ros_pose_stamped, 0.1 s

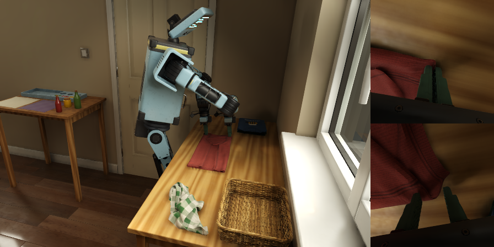R 409 -67 798, 12 -14 -98, 39 92 -8, 37. L 260 -12 786, 14 -12 -98, 41 91 -5, 3. Base. Camera -158 -1637 1508, 15 92 -37, 99 -15 3
right_pose: {position: {x: 0.4087, y: -0.0671, z: 0.7980}, orientation: {x: 0.198, y: 0.976, z: -0.058, w: 0.075}}
right_gripper: {position: 0.0370}
left_pose: {position: {x: 0.2604, y: -0.0123, z: 0.7864}, orientation: {x: 0.208, y: 0.974, z: -0.045, w: 0.081}}
left_gripper: {position: 0.0034}
base: {forward: 0.0000, left: 0.0000, turn_left: 0.000}

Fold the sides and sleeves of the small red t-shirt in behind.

right_pose: {position: {x: 0.4087, y: -0.0671, z: 0.7920}, orientation: {x: 0.197, y: 0.976, z: -0.059, w: 0.075}}
left_pose: {position: {x: 0.2600, y: -0.0123, z: 0.7834}, orientation: {x: 0.208, y: 0.974, z: -0.045, w: 0.080}}
left_gripper: {position: 0.0000}
base: {forward: -0.0001, left: -0.0001, turn_left: 0.000}
